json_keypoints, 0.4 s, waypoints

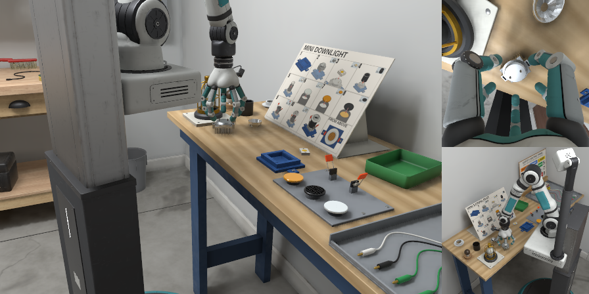R 380 92 64, 0 0 -100, -61 -79 0, 83, tips 0 -50 147, 47 -16 147, 29 40 147, -29 40 147, -47 -15 147. Base. Camera -349 -864 405, 56 75 -36, 80 -60 0
{"arm": {"points": [379.5, 91.9, 184.1, 411.4, 132.6, 64.1, 347.9, 51.1, 64.0], "thumb": [0.0, -49.6, 146.8], "index": [46.9, -15.5, 147.0], "middle": [28.9, 40.4, 147.0], "ring": [-28.9, 40.4, 147.0], "little": [-46.8, -15.4, 147.0]}, "base": [0.0, 0.0, 0.000]}

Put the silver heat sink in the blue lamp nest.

{"arm": {"points": [382.4, 92.5, 147.7, 414.2, 133.4, 27.7, 350.4, 51.4, 27.8], "thumb": [0.0, -49.5, 146.8], "index": [47.1, -15.6, 147.0], "middle": [29.0, 40.7, 147.0], "ring": [-29.0, 40.7, 147.0], "little": [-47.1, -15.6, 147.0]}, "base": [-0.1, 0.1, 0.000]}
